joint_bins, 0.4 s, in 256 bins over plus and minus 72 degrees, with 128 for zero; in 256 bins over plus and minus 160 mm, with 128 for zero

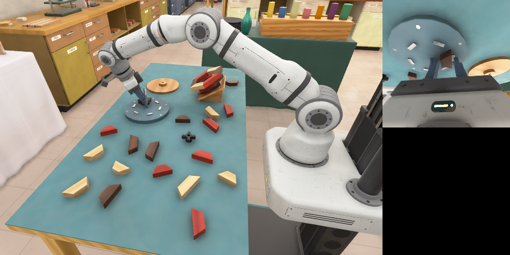R joints 9 56 58 -16 86 -36, 675 -164 40, -37 -22 -90, 51 -86 0, 37. Torso joints 434. Base. Camera 314 629 513, 15 -79 -59, -98 -19 0

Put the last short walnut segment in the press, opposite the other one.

128 126 126 128 131 127 79 128 128 128 128
